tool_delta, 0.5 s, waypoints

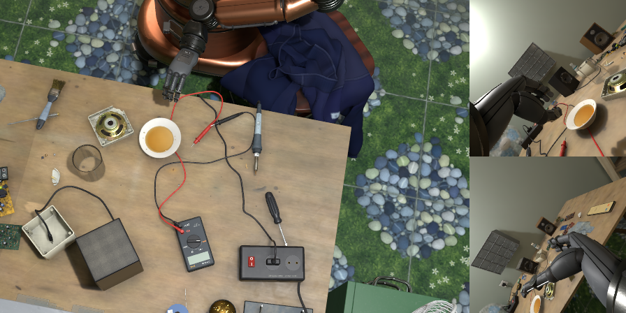R -400 1488 923, 55 -14 -82, -77 29 -56, 81, tips 13 -10 103, 18 89 104, 3 90 105, -11 90 102. L -56 1655 678, -24 73 -65, 25 69 68, 26, tips 13 -20 104, 18 -58 105, 3 -59 105, -10 -59 102. Camera 1775, 6 95 30, 100 -6 0

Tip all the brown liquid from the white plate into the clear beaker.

L500528571496492507499t500500500i500500500m500500500r500500500
